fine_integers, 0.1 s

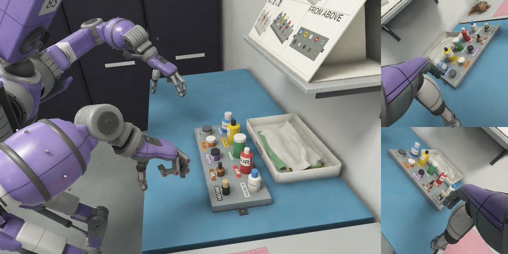R 459 -267 163, 0 -1 -100, 94 34 0, 80, tips 15 -1 124, 24 94 125, 6 94 125, -10 41 66. L 493 184 182, -1 0 -100, -90 43 1, 96, tips 15 12 123, 24 -106 124, 6 -106 125, -10 -40 66. Base. Camera 501 -762 597, 6 85 -52, 99 -12 -8
45902,-26729,16251,18076,25627,-67,7979,1490,-71,12430,2415,9437,12519,589,9380,12510,-978,4070,6571,49279,18418,18228,16795,-26498,-98,9600,1483,1178,12305,2387,-10553,12438,643,-10618,12543,-983,-4013,6588,0,0,0

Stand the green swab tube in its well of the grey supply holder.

done
